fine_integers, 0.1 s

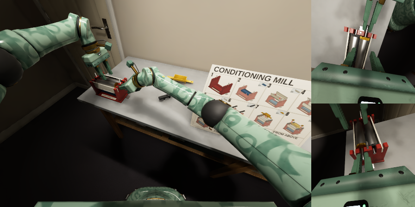R 621 184 104, 31 78 -54, 93 -37 0, 9. L 650 259 161, -6 -17 -98, -93 36 0, 42. Base. Head 0 50. Camera 178 0 486, 64 0 -77, 0 -100 0
62130,18436,10408,-19621,-13287,-10654,938,65007,25905,16134,16860,-24703,1581,4237,0,0,0,9,8720

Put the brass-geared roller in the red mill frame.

62082,18331,9598,-19420,-12984,-10944,47,64979,25918,16458,16863,-24695,1563,4237,-9,0,3,13,8708
